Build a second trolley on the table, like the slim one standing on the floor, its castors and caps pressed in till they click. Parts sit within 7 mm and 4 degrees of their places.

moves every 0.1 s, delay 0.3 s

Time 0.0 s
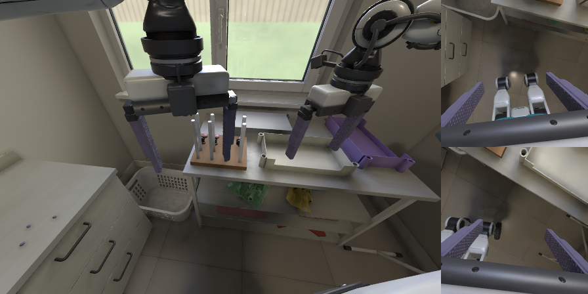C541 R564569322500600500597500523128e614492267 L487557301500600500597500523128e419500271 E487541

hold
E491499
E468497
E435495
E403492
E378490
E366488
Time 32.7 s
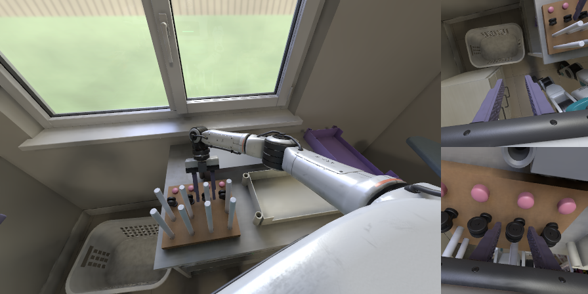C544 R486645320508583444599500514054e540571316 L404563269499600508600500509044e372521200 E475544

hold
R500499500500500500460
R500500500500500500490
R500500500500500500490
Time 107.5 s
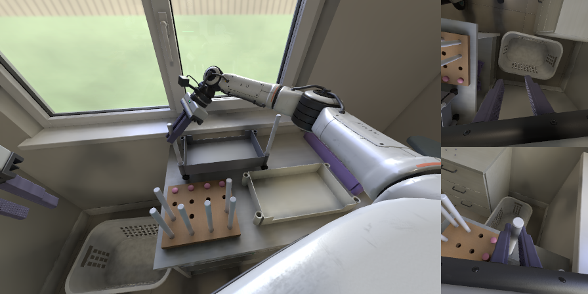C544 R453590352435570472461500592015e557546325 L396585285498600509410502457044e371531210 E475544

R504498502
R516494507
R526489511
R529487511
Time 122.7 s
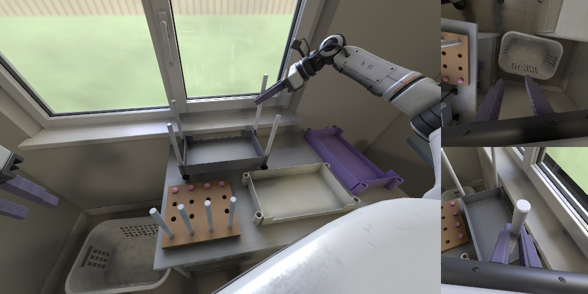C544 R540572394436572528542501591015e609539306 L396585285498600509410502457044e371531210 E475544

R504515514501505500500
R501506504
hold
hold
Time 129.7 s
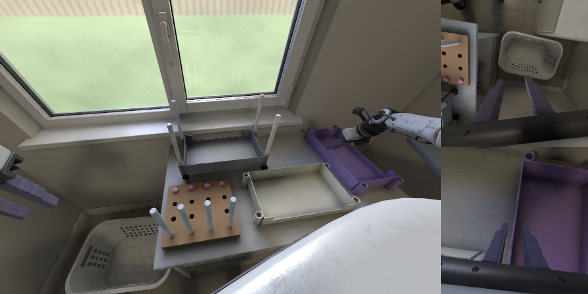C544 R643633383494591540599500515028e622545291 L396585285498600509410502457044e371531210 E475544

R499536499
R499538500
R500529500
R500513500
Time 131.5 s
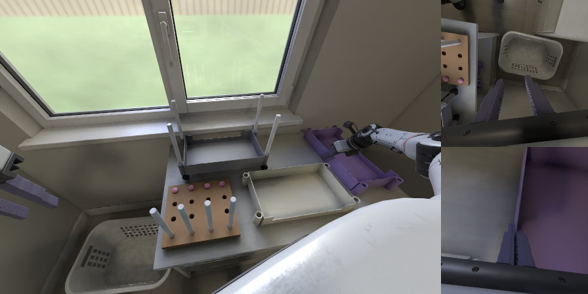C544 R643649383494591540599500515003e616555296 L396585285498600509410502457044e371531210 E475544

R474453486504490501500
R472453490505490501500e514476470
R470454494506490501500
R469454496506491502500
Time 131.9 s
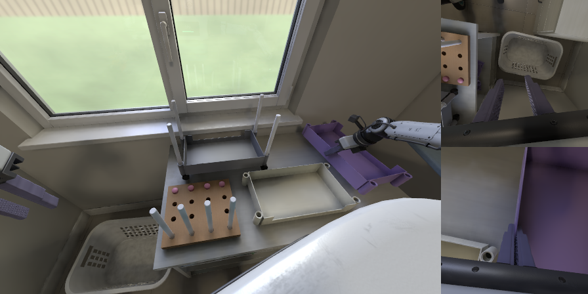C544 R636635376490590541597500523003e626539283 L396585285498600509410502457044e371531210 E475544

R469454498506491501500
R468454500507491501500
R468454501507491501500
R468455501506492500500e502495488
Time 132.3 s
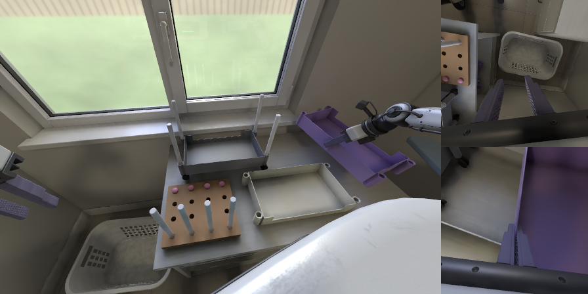C544 R623615373482587546593500537003e631529271 L396585285498600509410502457044e371531210 E475544

R468456501506492500500e502499490
R467456501506491499500
R466457501505490499500
R464459500504490499500
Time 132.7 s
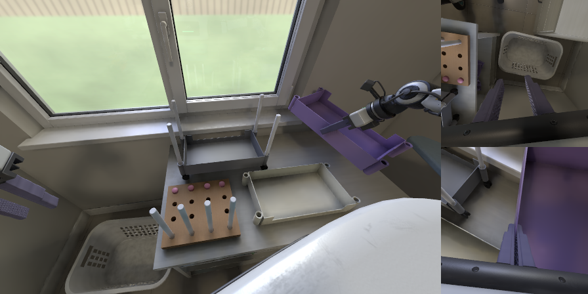C544 R608595373475582551587497549003e632525265 L396585285498600509410502457044e371531210 E475544

R462462499503489498500
R460464498503488497500
R457467497503488497500
R455471496502487497500
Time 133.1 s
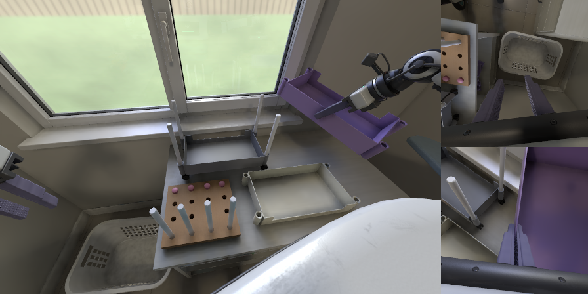C544 R593577373468579552580493560003e632525264 L396585285498600509410502457044e371531210 E475544

R453476494501485497500
R450480493500484496500
R449484492500484496500
R449488491499483496500e475520544
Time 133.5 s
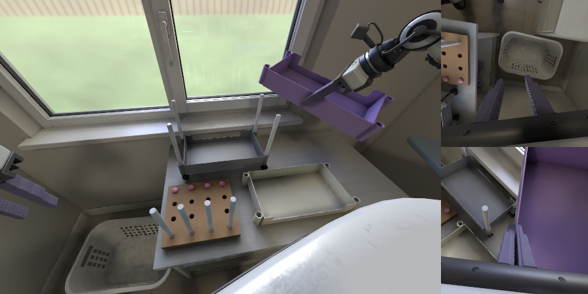C544 R575562371463580547567488574003e630529274 L396585285498600509410502457044e371531210 E475544

R449491489498483496500
R450493489498483496500
R451496489497483496500
R453497490497483496500
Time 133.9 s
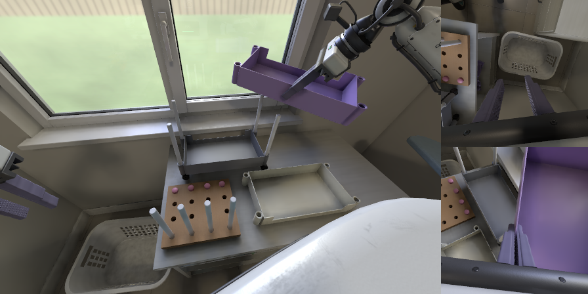C544 R553556368458583535545486588003e620539293 L396585285498600509410502457044e371531210 E475544

R453498490497484496500
R454500489496484497500e465491523
R455502489495484497500e469485518
R457504490496484498500e469487516
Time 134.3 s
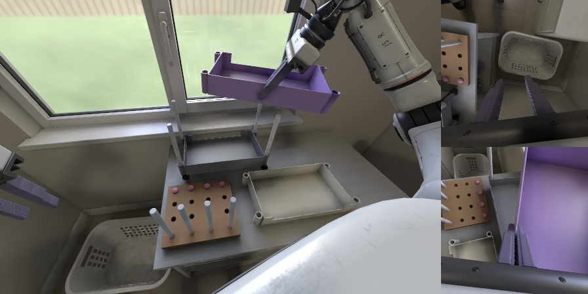C544 R531554363456588518520490597003e603542310 L396585285498600509410502457044e371531210 E475544

R465509492497487498500e474496512
R475513494498491499500e482502507
R487509497499496500500
R496502499
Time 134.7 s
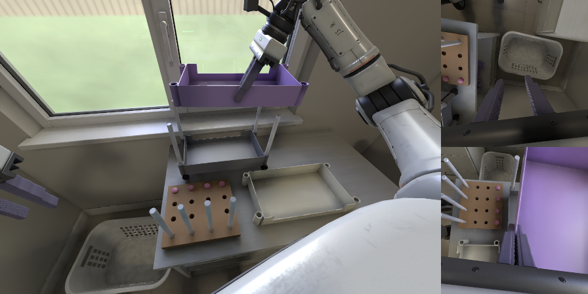C544 R511555358459591500494498600003e587537320 L396585285498600509410502457044e371531210 E475544

hold
hold
hold
R500499500502500500500
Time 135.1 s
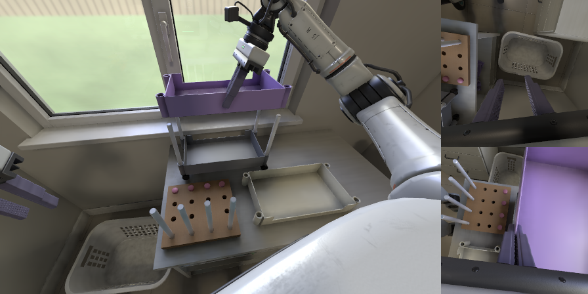C544 R504559356460591493486501599003e581538322 L396585285498600509410502457044e371531210 E475544

R501506500
R501518500
R501523500501500501500
R500518500
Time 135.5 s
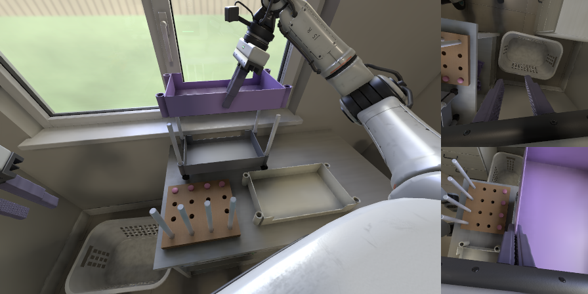C544 R504559356460591495486500599003e582538322 L396585285498600509410502457044e371531210 E475544

R500514500
R500514500
R500516501
R500516501
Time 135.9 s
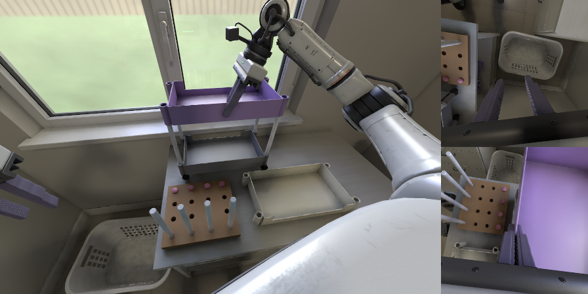C544 R504568356459591495486499599003e585542320 L396585285498600509410502457044e371531210 E475544

R500512500
hold
hold
hold
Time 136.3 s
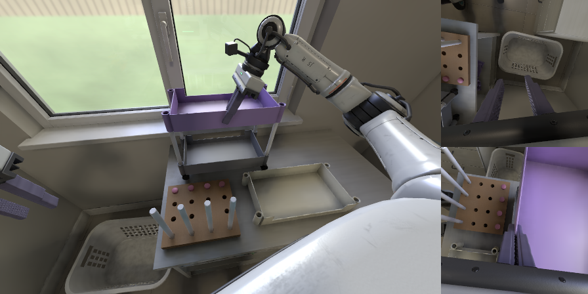C544 R504575356459591495486499599003e586545320 L396585285498600509410502457044e371531210 E475544

R500501500500500500525
hold
hold
hold
hold
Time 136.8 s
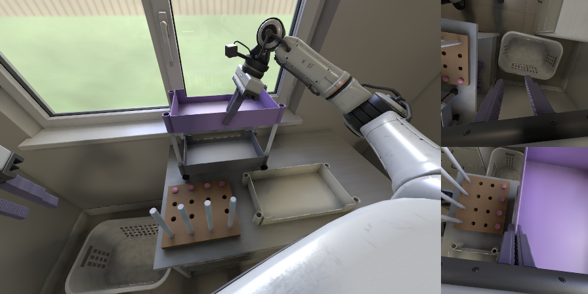C544 R504575356459591495486500599003e587545320 L396585285498600509410502457044e371531210 E475544

hold
R500497500
R500481500
R500464500
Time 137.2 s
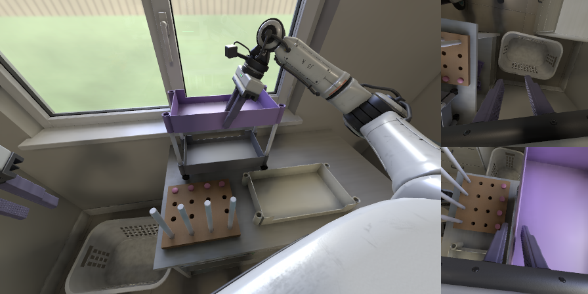C544 R504576356459591495486499599028e587546319 L396585285498600509410502457044e371531210 E475544

R500459498500499500500
R501464494500499501512
R505481481499497504500
R510500468498495506500
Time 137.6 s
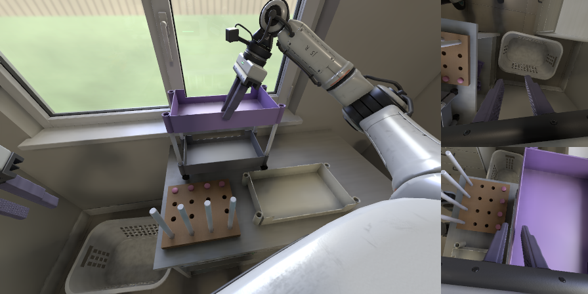C544 R505565356459591495486499599028e585542321 L396585285498600509410502457044e371531210 E475544

R513516460498494507500
R513527457498494508500
R513534457497495508500
R513537459497495507500
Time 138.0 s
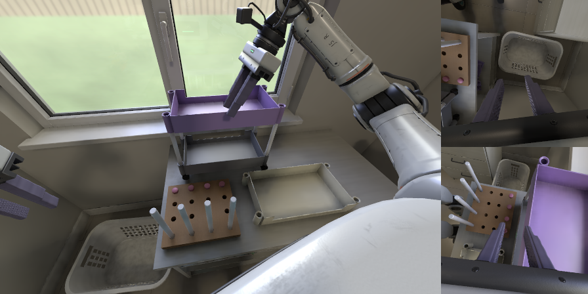C544 R507560346454588491480499598040e589541319 L396585285498600509410502457044e371531210 E475544

R512538461498495506500
R512539462498495505500
R512539462497495506500
R511539462497495507500
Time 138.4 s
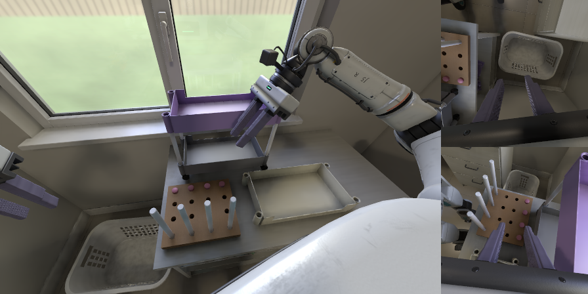C544 R513575328445582486473499596040e608547306 L396585285498600509410502457044e371531210 E475544

R509539462498495507500
R507538463498494507500
R500533468498495506500
R493526476498497504500
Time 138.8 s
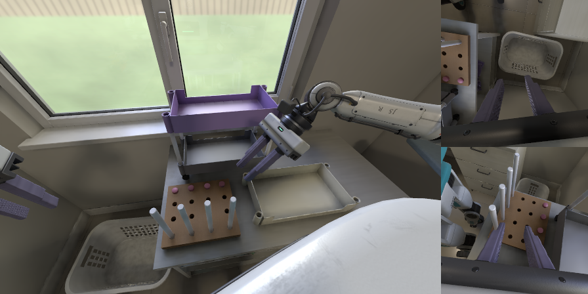C544 R517592311439576479466499594040e623542290 L396585285498600509410502457044e371531210 E475544

R494514486
R498504495
hold
hold
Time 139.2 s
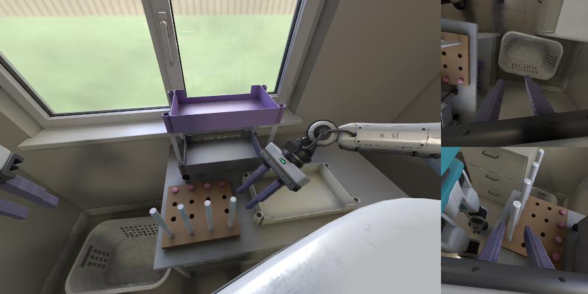C544 R517605298435571473461499592040e626537284 L396585285498600509410502457044e371531210 E475544

hold
hold
R500500501
hold
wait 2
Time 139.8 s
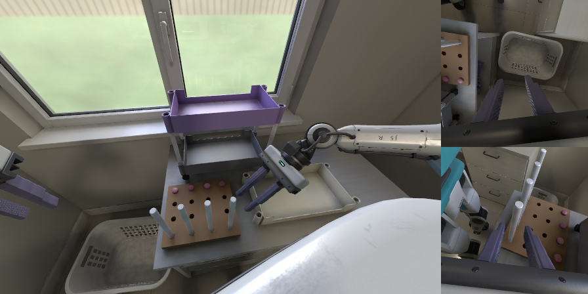C544 R517605298435571473461499592040e626538284 L396585285498600509410502457044e371531210 E475544

R489506495
R478511489499499500500
R474513487
R477512490
R486507494
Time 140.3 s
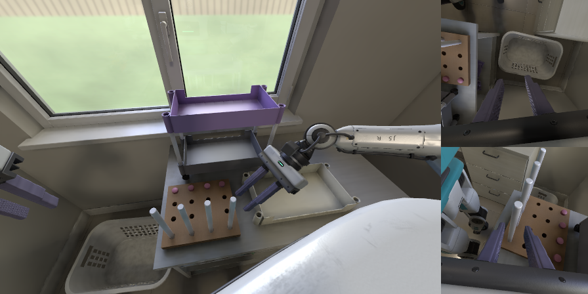C544 R515606298435571473461499592040e625540286 L396585285498600509410502457044e371531210 E475544

hold
hold
R501499500500500500460
hold
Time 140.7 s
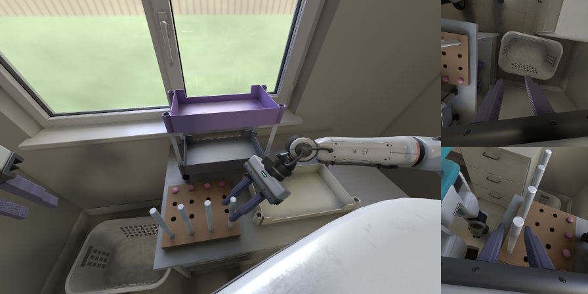C544 R505611293435571471460500592040e620550292 L396585285498600509410502457044e371531210 E475544

R500500500
hold
hold
hold
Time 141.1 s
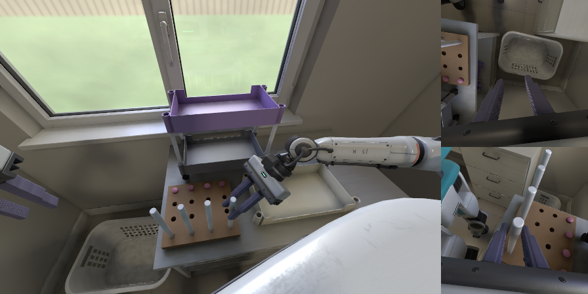C544 R506611293435571472460500592018e620550291 L396585285498600509410502457044e371531210 E475544

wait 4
R500501499
hold
hold
hold
R500486500
R500470500
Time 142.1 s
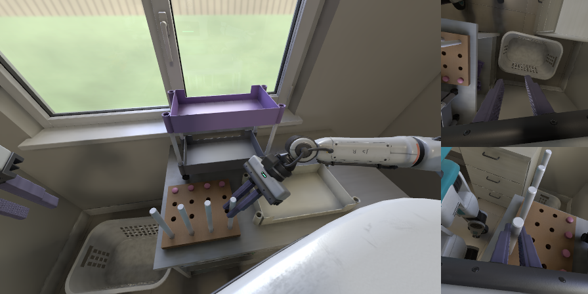C544 R506611293435571472460500592015e620550291 L396585285498600509410502457044e371531210 E475544

R502459501500502500500
R505454502500503500500
R511451506501506500500
R515451509501509500500
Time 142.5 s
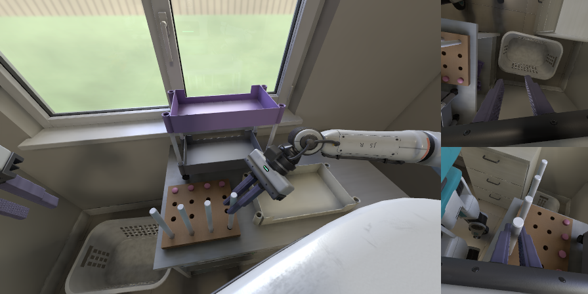C544 R506602293435571472461500592015e621548291 L396585285498600509410502457044e371531210 E475544

R519452512501511500500
R521454517501512500500e511476470
R522456521500511499500
R523458525500511500500
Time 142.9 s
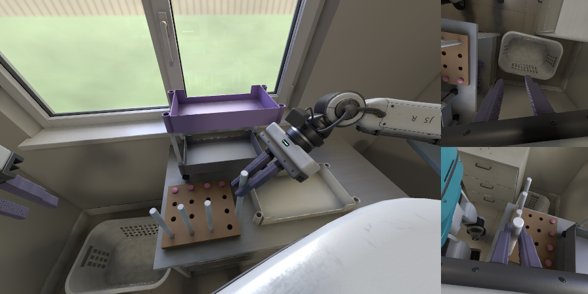C544 R510584296434572479469499595015e626536284 L396585285498600509410502457044e371531210 E475544

R523461528501511500500
R523462531501510500500
R523464534501508500500
R523465536501508500500
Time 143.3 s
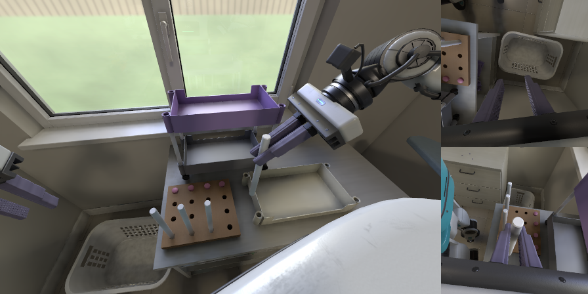C544 R521562306431573494489498599015e630528272 L396585285498600509410502457044e371531210 E475544

R522466536500508500500
R522466536500508500500
R522467537500508500500
R522467537500509500500
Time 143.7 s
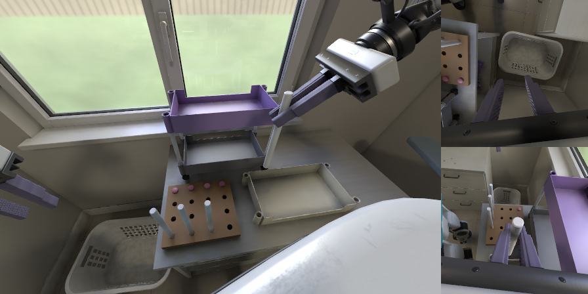C544 R532545321431573504502497600015e630528273 L396585285498600509410502457044e371531210 E475544

R520466538500509501500e471519549
R517466539500509501500e469503541 Le500499499
R514466540500509501500e472488532 Le500500499
R512466541500509500500e475478524
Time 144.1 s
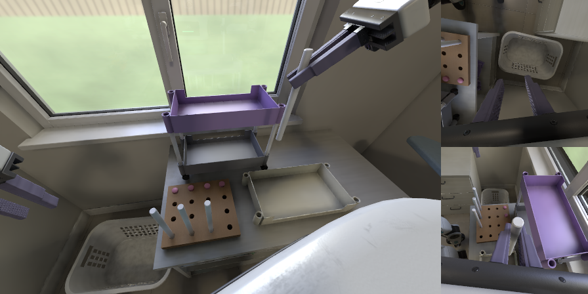C544 R541532334432572510513497599015e623537289 L396585285498600509410502457044e371531210 E475544

R511467543500510500500e478472518
R509469543500510501500e481469512
R506480537501508501500e487474507
R504491529501507501500e493486502
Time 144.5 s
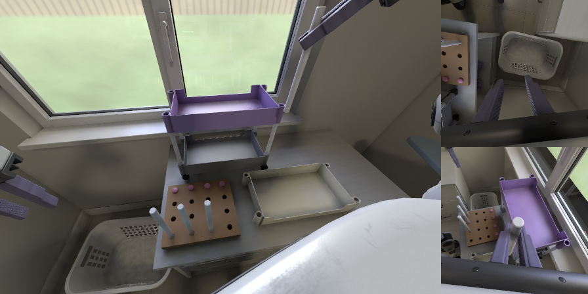C544 R548517352432571518525499597015e611533304 L396585285498600509410502457044e371531210 E475544

R502498517e498493500
R501500506e499498501
hold
hold
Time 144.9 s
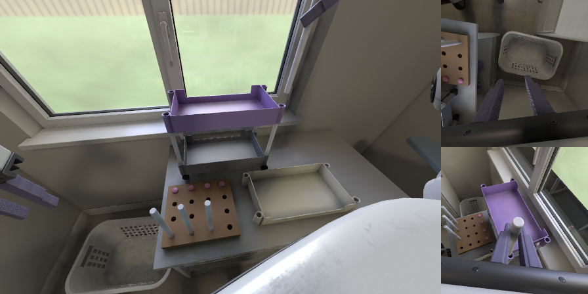C544 R552508368434570526537501593015e604522308 L396585285498600509410502457044e371531210 E475544

hold
hold
R500499500
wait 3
R500519501
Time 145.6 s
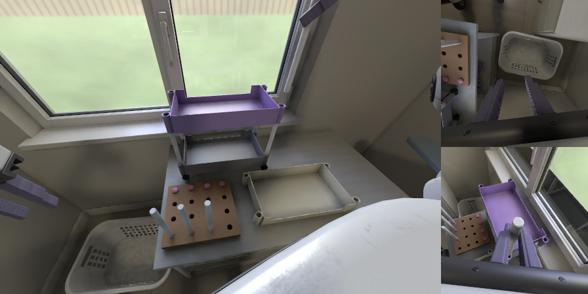C544 R552508368434570526537500593015e604522308 L396585285498600509410502457044e371531210 E475544

R500536501
R501532501500500500500
R500520500
R499515499
R500516499
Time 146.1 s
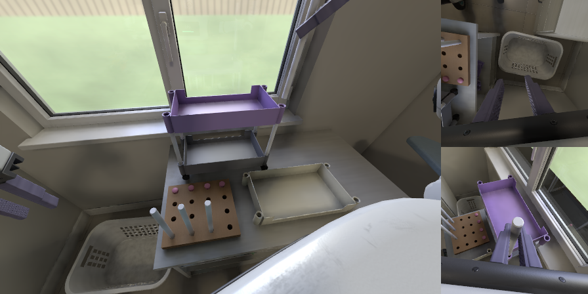C544 R552516369434570527537500593015e609527305 L396585285498600509410502457044e371531210 E475544

R501517500
R501516500
R500509500
hold
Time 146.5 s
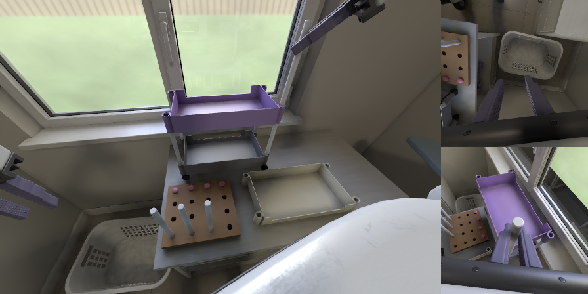C544 R551524369434571527537500593015e613531302 L396585285498600509410502457044e371531210 E475544

R500502500499500499500
hold
hold
R500500500500500500500
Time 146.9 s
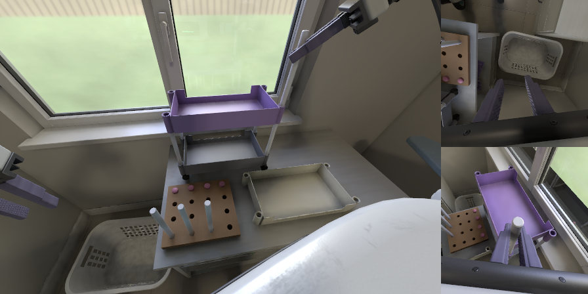C544 R552528369434570527537500593015e615533300 L396585285498600509410502457044e371531210 E475544

hold
hold
hold
R500500500500500500524
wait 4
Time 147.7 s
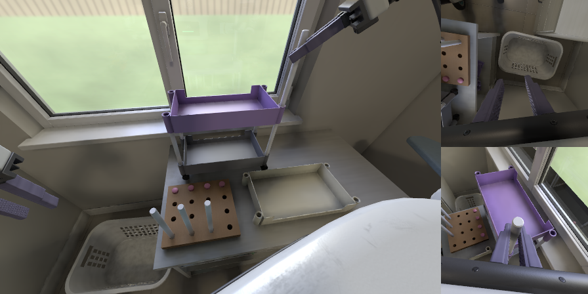C544 R552528369434570527537500593015e615533300 L396585285498600509410502457044e371531210 E475544

hold
R501500500
R510496496
R522490491
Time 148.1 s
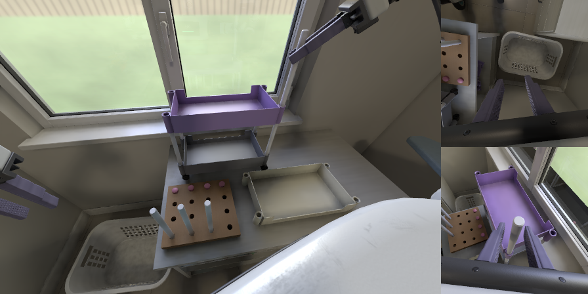C544 R552528369434570527537500593039e615533300 L396585285498600509410502457044e371531210 E475544

R527487488
R526490488
R512501483500497501500
R496515477499493503500
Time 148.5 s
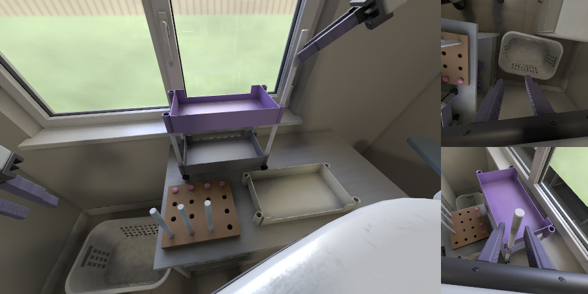C544 R558525366434570527537500593039e616532298 L396585285498600509410502457044e371531210 E475544

R484526472499490505500
R476532469500489506500
R472535468500489506500
R472536469500489506500
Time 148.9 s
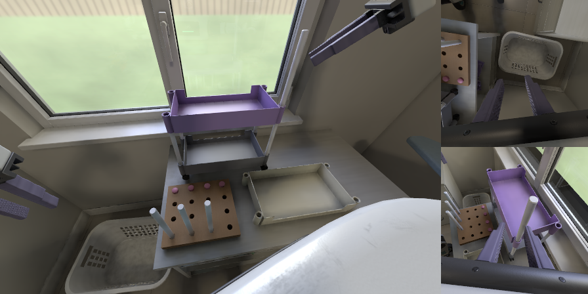C544 R561528357430568522531501595039e621533292 L396585285498600509410502457044e371531210 E475544

R472537470499489506500
R471537470499490506500
R471537470500490506500
R472537470500491505500e503502491
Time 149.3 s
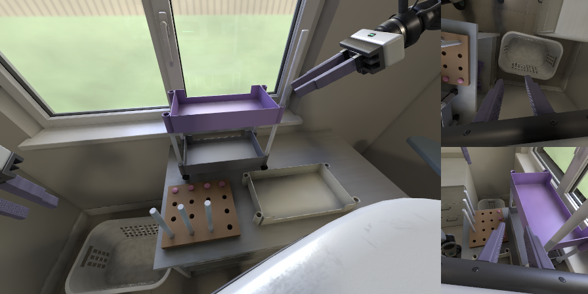C544 R549543344422562510515503599039e629534277 L396585285498600509410502457044e371531210 E475544

R472537471500491505500
R472536472500491505500
R472537471499491505500
R472536471500491505500
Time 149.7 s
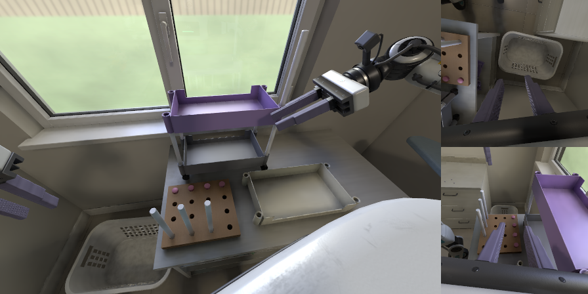C544 R536560331417555498500504600039e632533269 L396585285498600509410502457044e371531210 E475544

R472536471500490505500
R473536471500490505500
R473536471500490506500
R473536470500489506500
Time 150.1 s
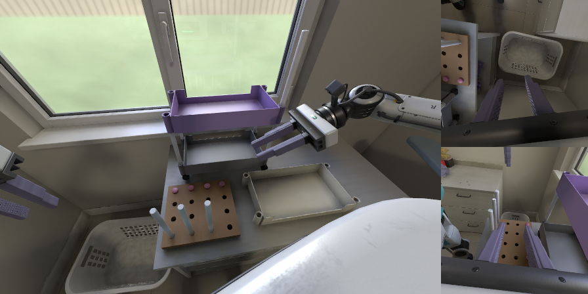C544 R523576318414548486486503599039e631533271 L396585285498600509410502457044e371531210 E475544

R471535471500489505500
R470534473500491505500
R471528476500493503500
R473521482500496502500
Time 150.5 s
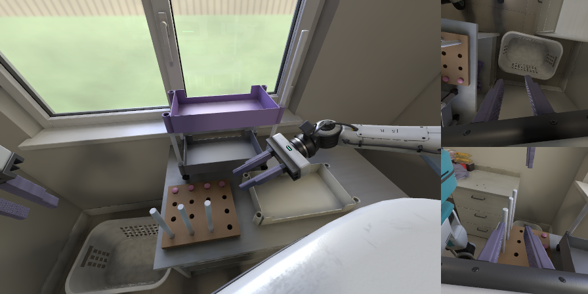C544 R511592305413540471469502595039e627537281 L396585285498600509410502457044e371531210 E475544

R482512490
hold
hold
R501500500
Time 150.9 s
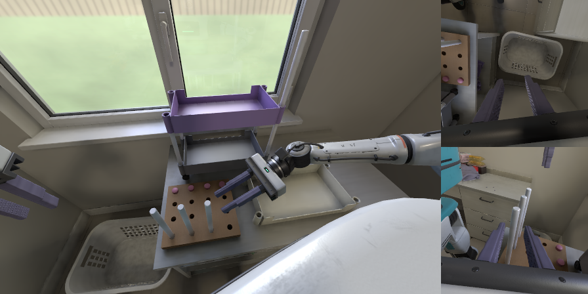C544 R498603296414535463461500592039e619546294 L396585285498600509410502457044e371531210 E475544

R499501500
R491505496
R481510491501499499500
R476512489
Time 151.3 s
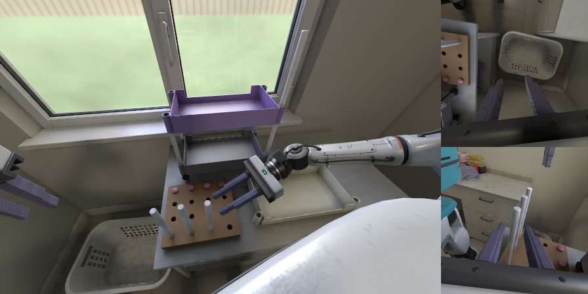C544 R498604295414536464461500592039e619547295 L396585285498600509410502457044e371531210 E475544

R477511490500500500500
R486508493
Re495499505
R500500500
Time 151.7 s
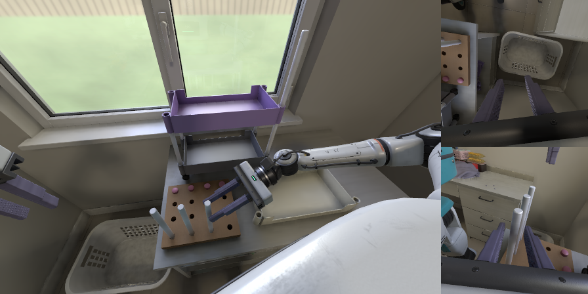C544 R490608291415537463460500592039e614551299 L396585285498600509410502457044e371531210 E475544

R500499501500500500461
R500500500500500500500
hold
hold
